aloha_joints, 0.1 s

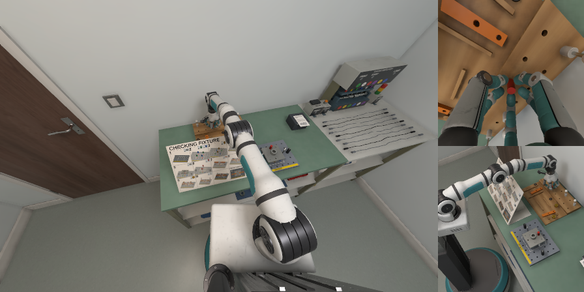R joints -18 80 30 0 66 24, 791 238 60, 7 2 -100, 99 -10 7, 27, tips 0 -22 147, 21 -6 147, 13 18 146, -12 17 147, -20 -7 146. Torso joints 774. Base. Camera 18 189 860, 59 0 -81, 0 -100 0
[-0.312, 1.392, 0.529, 0.004, 1.145, 0.414, 0.17, 0.000, -0.022, 0.147, 0.021, -0.006, 0.147, 0.013, 0.018, 0.146, -0.012, 0.017, 0.147, -0.020, -0.007, 0.146, 0.774, 0.000, 0.000, 0.000]

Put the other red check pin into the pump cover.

[-0.312, 1.393, 0.528, 0.004, 1.144, 0.414, 0.17, 0.000, -0.020, 0.147, 0.019, -0.006, 0.147, 0.012, 0.017, 0.146, -0.012, 0.016, 0.147, -0.019, -0.006, 0.147, 0.774, 0.000, 0.000, 0.000]
